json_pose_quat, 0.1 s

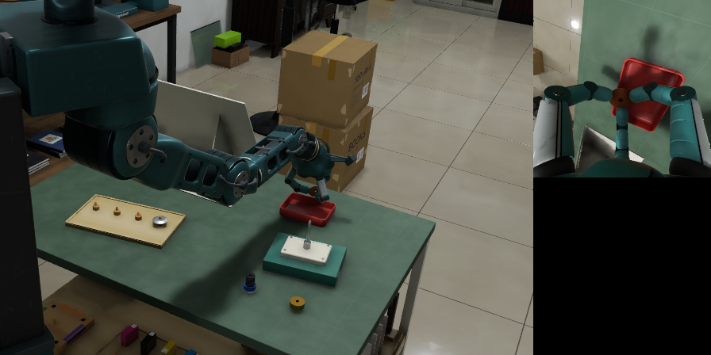R 730 246 49, 32 12 -94, -92 -20 -34, 27, tips 0 -24 136, 18 10 136, -18 10 136. Base. Camera -297 -812 871, 56 68 -47, 80 -60 7
{"arm": {"position": [0.730, 0.246, 0.049], "rotation": [0.150, -0.770, 0.613, -0.089], "gripper": 0.027, "thumb": [0.000, -0.024, 0.136], "index": [0.018, 0.010, 0.136], "middle": [-0.018, 0.010, 0.136]}, "base": [0.000, 0.000, 0.000]}

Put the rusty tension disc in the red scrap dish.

{"arm": {"position": [0.729, 0.246, 0.046], "gripper": 0.012, "thumb": [0.000, -0.022, 0.135], "index": [0.016, 0.006, 0.134], "middle": [-0.016, 0.006, 0.134]}}
